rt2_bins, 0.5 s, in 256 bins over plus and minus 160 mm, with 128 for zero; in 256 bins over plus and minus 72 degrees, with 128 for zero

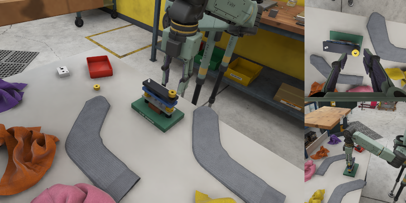R 600 356 160, 0 0 -100, -26 97 0, 46. Base. Camera 959 652 480, -52 -55 -66, -77 64 7

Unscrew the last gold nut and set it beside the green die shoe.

0 128 128 104 128 128 116 158 128 128 128
